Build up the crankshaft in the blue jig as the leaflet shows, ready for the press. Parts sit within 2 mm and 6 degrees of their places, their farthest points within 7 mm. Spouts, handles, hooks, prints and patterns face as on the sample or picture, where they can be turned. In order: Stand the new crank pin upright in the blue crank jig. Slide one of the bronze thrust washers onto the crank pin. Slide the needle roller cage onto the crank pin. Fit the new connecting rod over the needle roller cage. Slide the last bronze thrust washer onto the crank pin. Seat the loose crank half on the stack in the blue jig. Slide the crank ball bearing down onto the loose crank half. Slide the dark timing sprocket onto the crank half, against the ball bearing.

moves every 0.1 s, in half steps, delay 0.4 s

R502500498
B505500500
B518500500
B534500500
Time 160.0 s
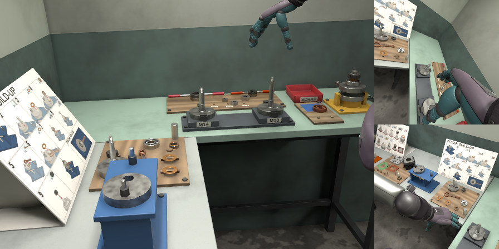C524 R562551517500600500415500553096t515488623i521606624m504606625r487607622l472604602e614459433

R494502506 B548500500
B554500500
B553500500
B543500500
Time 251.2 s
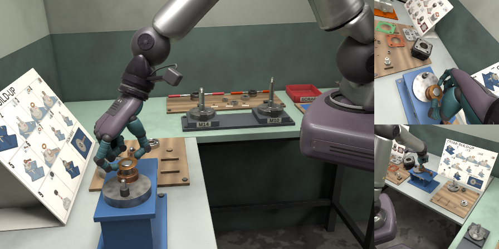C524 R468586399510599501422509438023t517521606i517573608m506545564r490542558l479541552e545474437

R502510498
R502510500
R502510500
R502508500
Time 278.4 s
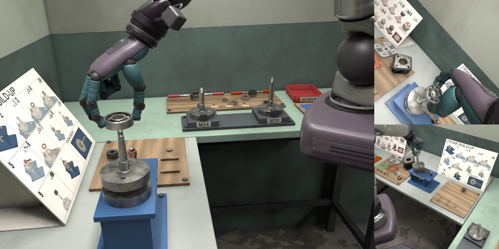C524 R468557392500600500405500468046t515516624i524577625m506577625r490543556l478542550e568463427

R504562500
R504560500
R502548500
R502534500
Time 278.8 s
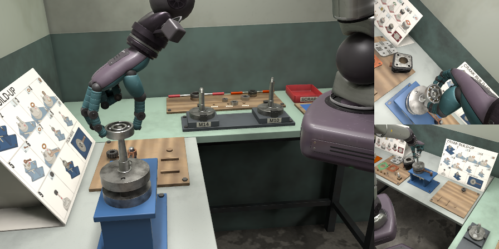C524 R468561392500600499405500469046t515516624i524577625m506577625r490543556l478542550e566464427

R502522500
R504514500t500512499i499494500m500494499
Rt500504500i500498500m500498500
Rt500499500i500501500m500501500
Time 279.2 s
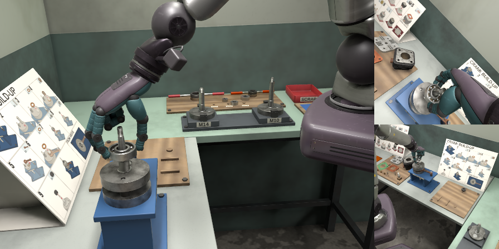C524 R468573392500600499405500469046t515516624i524577625m506577625r490543556l478542550e560466425

Rt500497500i500503500m500503500
Rt500497500i500503500m500503500
hold
Rt500499500r500499502l500499501
Rm500501500r500496504l501498505
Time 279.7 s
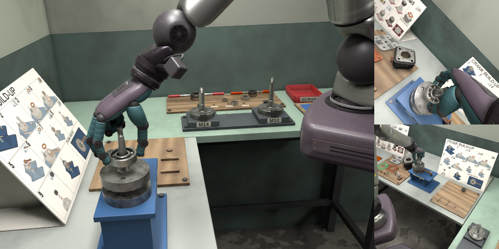C524 R468575392500600499405499469048t515515625i524577626m506577625r490543556l478542550e559467425

Rt500501500r500499505l500498504
Rr500499503l501498504
R502498502r500501504l500499504
R504498502l501500504
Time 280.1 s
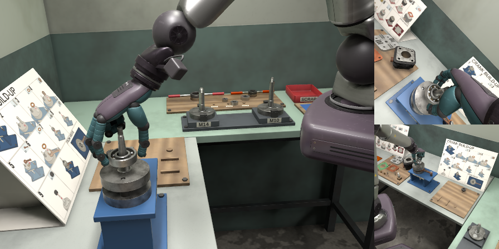C524 R468575392500600499405500469053t515512625i524580626m506580625r490542557l478541551e559467425

Rr500501503
Rr500500502
Rl500500501
Rr500499501
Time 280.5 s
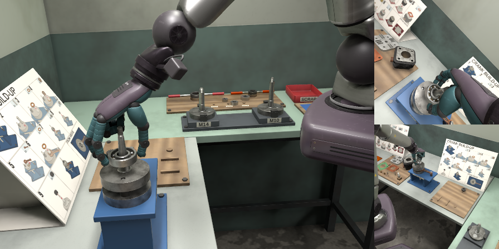C524 R468575392500600499405500469053t515513625i524580626m506581625r490541562l478539557e559467425

Rr500499501
R502492502
R502484502
R502476502t500512500i500488500m500488500
R504472500
R504476500t500508500i500498500m500487500
R504486500t500502499i499500499m500500499
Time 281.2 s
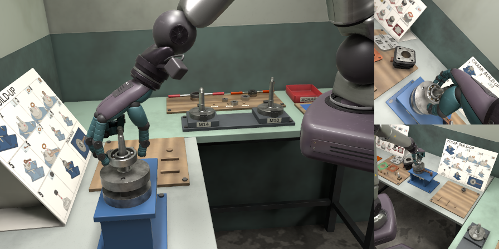C524 R468575392500600499405500469053t515513625i524580626m506581625r490540565l479539559e559467425

R502494500500500498500t500508498i499495499m500494498r500500498l500500498
Rt500509498i499491499m500497498r500500497
Rt500502500i500496500m500495500r500500501l500500501
R502498502500500498500t500501501i500497500
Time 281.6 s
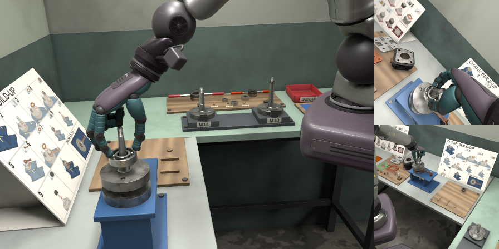C524 R468571392500600499405500469034t515522625i524571626m506572626r490540566l479539559e561466425

R502498502t500498501i501500500m500501501
Rt501506499i500496499m500498499r500500499l501500499
R502500500500500498500t500501500i500499500m500499500r499500500l501500500
Rt500506499i499498500m500496499r500500499l500500499
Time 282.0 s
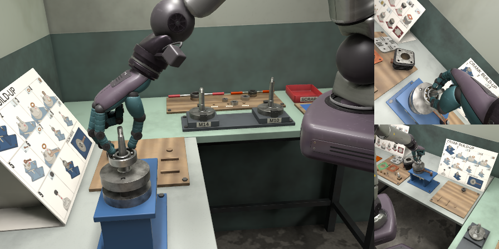C524 R468571392501600499405501469023t515529623i523567625m506567624r490540563l478539558e561466425

R502502500t500500501i500501500m500500501r500500501l500500501
R502508500t500506499i500498500m500498500r500500499l500500499
R504512500t500496501i501501501m500502501r500500501l500500501
R504518500
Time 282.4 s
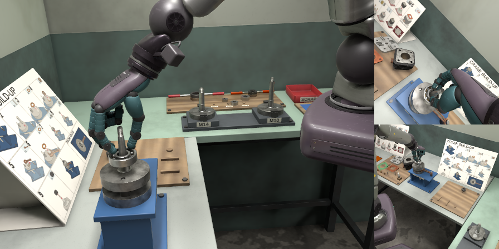C524 R468571392502600499405502469019t516531623i524564625m506565625r490540565l479539559e561466426

R506522502
R506530502t500496501i500502500
R508538502502498498500t500495501m500503501
R508546502i500503500
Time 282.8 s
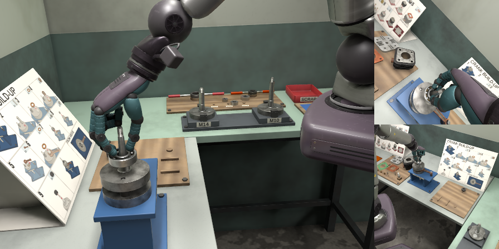C524 R468572392502600500405502469016t515532624i524564625m506563625r490540565l479539559e560467425

R508554502i500504501m501505502
R508560504t499496501m501506503
R510560503i501506502
R510550503m501507504
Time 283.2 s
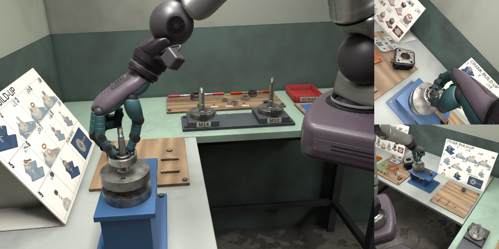C524 R467572392501600499405501469017t515530624i523563625m506562624r490540566l478539560e559467425

R510546503t501495502i501507503m501507504
Rm501508504
Ri501507502
R508540502t502493502i501508502m500508503
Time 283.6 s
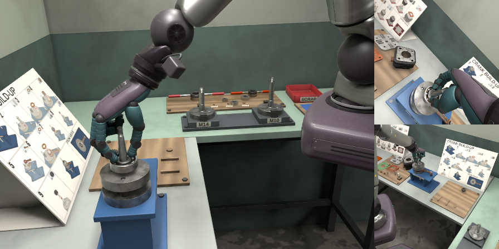C524 R467575392501600500405501469018t514530624i523562624m506562624r490540566l478539560e557468425

hold
Rt502492502
Rt502491502i502509502m500509503
R506526502t503484502i502516502m500515503
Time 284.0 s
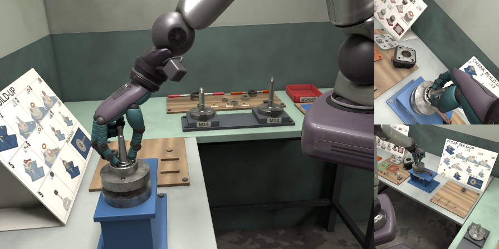C524 R468576392501600499405500469018t514531624i523563625m507564625r490540566l478539560e557468425

R504504500t503482501i502518501m500516502
R502488500t503481501i501519501m500516502
R500476500t501491500i501514500m500512501
R500452502t499504500i499498500m500507501
R504426502t498505499m500497499e538480500
R504416506t498509499i499498499m500494498r500500499l501500499
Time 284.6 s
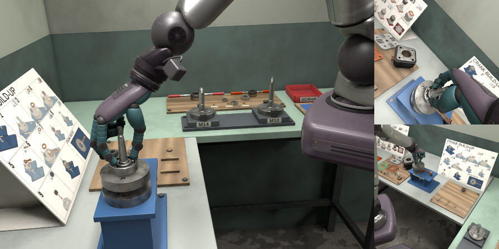C524 R468576392502600500405501469032t516523625i524569626m506570626r490540566l478539560e557468425

R502422508500502500500t499502499i500497499m500493498r500500499
R494452528500510500500t500505499i500496499m500498499
R487486553500520500500t501509498i499492499m500497499r500500497l500500498
R480516575500530500500t501513498i499492499m500496499l500500497
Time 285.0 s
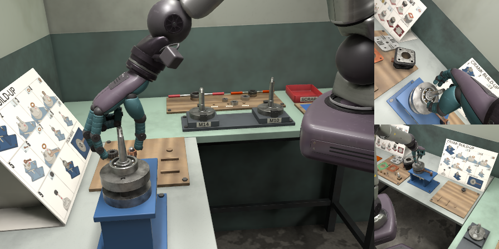C524 R468570392503600500405502469047t516517625i524578626m506581627r490540566l478539560e561466426

R477532587500540500500t500495501i500501501m500499501r500500501l500500501
R475540591500544502500t499491502m500501501l500500502
R477544591500546502500l500500502
R477544591500546502500i500502500
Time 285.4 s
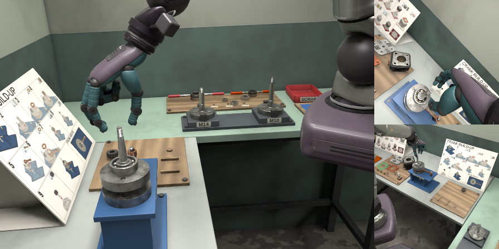C524 R467560396502600500404502473035t515524623i524573625m506575625r490540565l479539559e566464426

R477546589500546500500
R475546589502548502500
R477548587502548502500
R477548587502546502500
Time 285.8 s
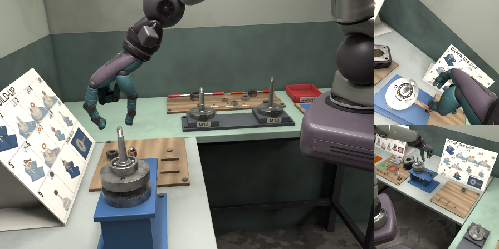C524 R462566411502600499400502497038t515521625i524574626m506574625r490540566l479539559e562466423

R477548587500546502500
R475550589500546500500
R477552587502548500500
R477552585502546500500
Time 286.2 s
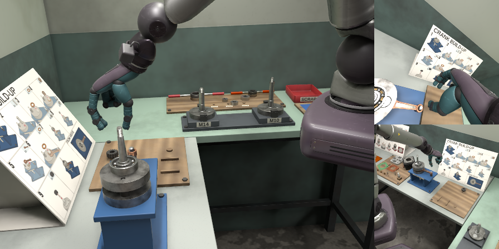C524 R457574426501600499403502525040t515520625i523574626m506574625r490540566l479539559e556471416

R479552585502546502500
R477552585502546502500
R477552585502546502500
R477554583502546500500
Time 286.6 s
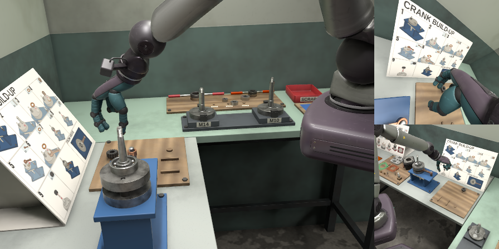C524 R452583441501600498414502551040t515520625i523574626m506574625r490540566l479539559e546479410

R479554583500546500500
R479556583500548500500
R479558581500546502500
R480558573502540502500
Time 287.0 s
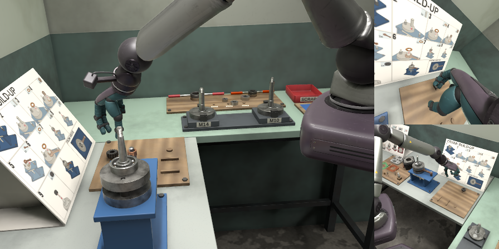C524 R447592455500600499431501572040t515520625i523574626m506574625r490540566l479539559e535491406

R484554563502532500500
R489544543502520500500
R496534526500510500500
R499520510
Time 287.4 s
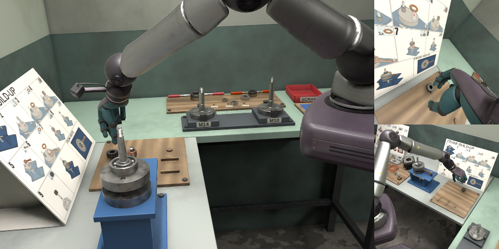C524 R443602469500600499454501589040t515520625i523574626m506574625r490540566l479539559e524506407

hold
R502502500
hold
hold
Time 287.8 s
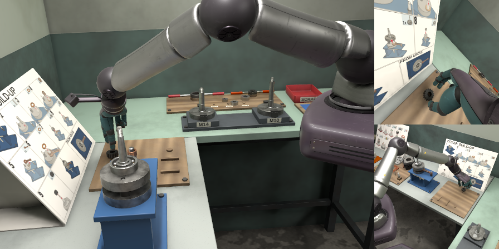C524 R440611478500600500468500595040t515520625i523574626m506574625r490540566l479539559e518517410

R502506500
R500512498
R500522498
R500526498
R502524500
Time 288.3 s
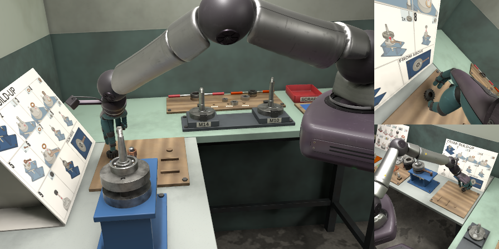C524 R440612478500600500468500595040t515520625i523574626m506574625r490540566l479539559e517518411

R502518502t500506500i500494500m500495500
R502510502
Rt500506500i500494500m500495500
R504502500t500506500i500494500m500495500
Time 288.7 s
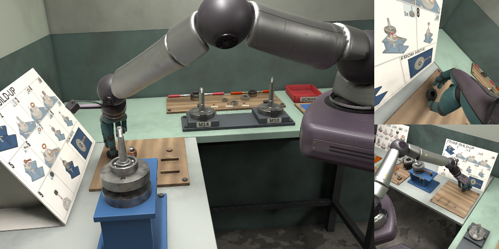C524 R440615478500600500468500595040t515520625i523574626m506574625r490540566l479539559e517520411

Rt500500499i500499500m500495500
Rt500505498i500498499m500499499
Rt501511497i499496498m500497498r500500498l500500498
Rt501517496i499493498m500495498r500500497l501500497
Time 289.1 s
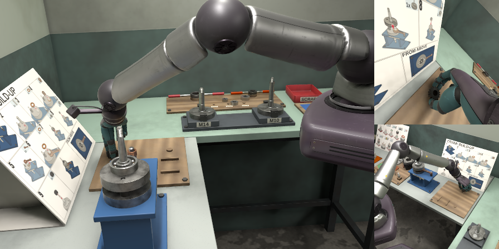C524 R440618478500600500468500595030t515524625i524569626m506570625r490540566l479539559e516522411

R502496500m500494498
R502484500t501514497r500500497l501501497
R502470498i499492498m500493498r500500497
R507450488500496500500t502513497l500500498
